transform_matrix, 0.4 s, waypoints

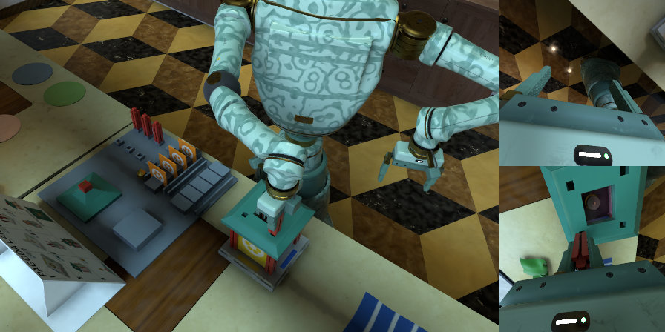R 580 -12 242, 0 1 -100, -91 41 0, 22. L 348 296 218, -1 -1 -100, 0 -100 1, 110. Base. Camera 1108 12 1009, -66 -12 -74, -23 97 5
right matrix: -0.411 -0.912 -0.001 0.580 -0.912 0.411 0.006 -0.012 -0.005 0.003 -1.000 0.242; gripper: 0.022
left matrix: 1.000 0.001 -0.009 0.348 0.001 -1.000 -0.008 0.296 -0.009 0.008 -1.000 0.218; gripper: 0.110
base: 0.000 0.000 0.000

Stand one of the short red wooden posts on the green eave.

right matrix: -0.411 -0.912 0.000 0.580 -0.912 0.411 0.006 -0.012 -0.006 0.003 -1.000 0.233; gripper: 0.000
